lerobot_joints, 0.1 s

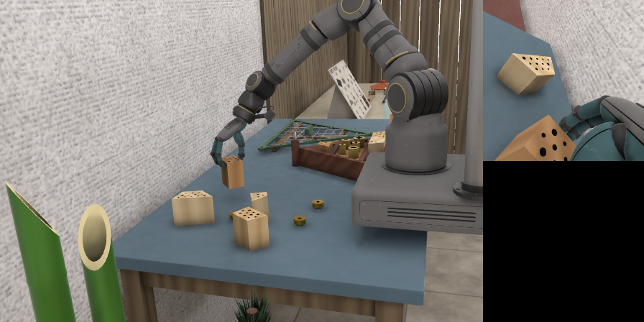R joints 49 39 40 102 17 27 -75, 528 -39 106, 0 0 -100, 75 66 0, 37, tips 13 12 105, 20 62 105, 5 62 105. Torso joints 583. Base. Camera 19 1157 491, 36 -89 -28, -93 -35 -8
{"j1.pos": 49.4, "j2.pos": 39.3, "j3.pos": 40.4, "j4.pos": 102.4, "j5.pos": 16.9, "j6.pos": 27.2, "j7.pos": -75.3, "grip.pos": 46, "thumb_x.pos": 12.9, "thumb_y.pos": 12.2, "thumb_z.pos": 104.7, "index_x.pos": 19.8, "index_y.pos": 62.3, "index_z.pos": 105.2, "middle_x.pos": 5.1, "middle_y.pos": 62.2, "middle_z.pos": 105.2, "t1.pos": 583.0, "forward.pos": 0.0, "left.pos": 0.0, "turn_left.pos": 0.0}

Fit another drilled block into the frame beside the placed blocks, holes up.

{"j1.pos": 58.1, "j2.pos": 25.8, "j3.pos": 44.5, "j4.pos": 106.8, "j5.pos": 22.5, "j6.pos": 34.8, "j7.pos": -72.9, "grip.pos": 28, "thumb_x.pos": 14.5, "thumb_y.pos": 35.4, "thumb_z.pos": 99.7, "index_x.pos": 18.8, "index_y.pos": 51.0, "index_z.pos": 102.6, "middle_x.pos": 4.7, "middle_y.pos": 49.9, "middle_z.pos": 101.3, "t1.pos": 583.1, "forward.pos": 0.0, "left.pos": 0.0, "turn_left.pos": 0.0}
